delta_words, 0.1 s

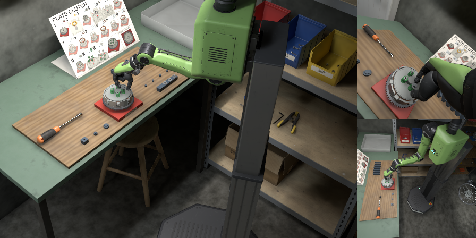R -183 1344 1609, 0 100 0, -91 0 42, 12, tips 14 28 124, 17 67 125, 7 44 75, -10 41 68. Base. Camera 2317, 3 69 73, 100 -4 0

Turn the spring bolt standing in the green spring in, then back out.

R right 0 close 8t502506499i499493499m500500499r500500499 B500500500
